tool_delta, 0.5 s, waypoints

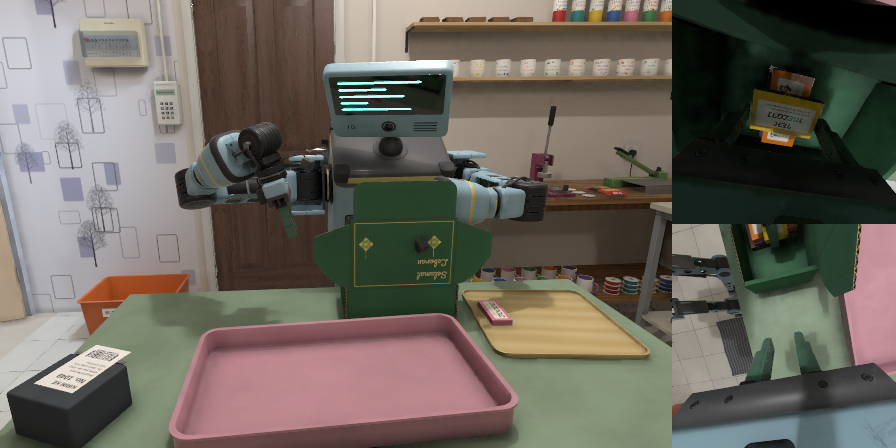R -104 269 932, 28 96 2, 8 0 -100, 30. L 150 418 939, -1 100 0, -100 -1 -9, 90. Base. Camera 472, 0 27 96, 100 1 0

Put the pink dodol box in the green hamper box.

R500500500 L500497469500500500469 B500500500
